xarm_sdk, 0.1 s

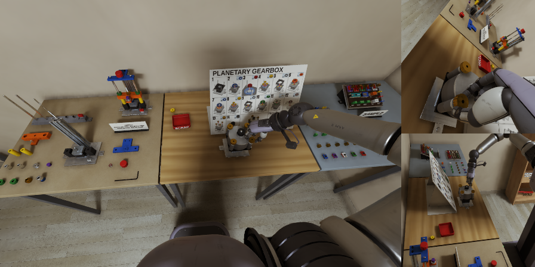R 437 -233 128, 0 0 -100, 37 93 0, 11, tips 13 23 104, 13 55 105, 5 37 59, -9 34 53. Base. Camera 121 -7 670, 55 -4 -83, -7 -100 0
arm.set_servo_cartesian([437.3, -233.0, 127.8, -179.9, 0.2, 158.2])
arm.set_gripper_position(113)
arm.move_thumb(12.7, 22.7, 104.4)
arm.move_index(12.6, 55.4, 105.3)
arm.move_middle(5.4, 36.7, 58.9)
arm.move_ring(-8.6, 33.7, 52.7)
base.move(0.0, 0.0, 0.0)

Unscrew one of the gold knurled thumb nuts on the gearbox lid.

arm.set_servo_cartesian([437.5, -233.8, 127.0, -179.4, -0.3, 187.7])
arm.set_gripper_position(0)
arm.move_thumb(13.7, 32.3, 101.5)
arm.move_index(14.8, 44.6, 102.3)
arm.move_middle(5.4, 36.7, 56.5)
arm.move_ring(-8.6, 33.7, 50.7)
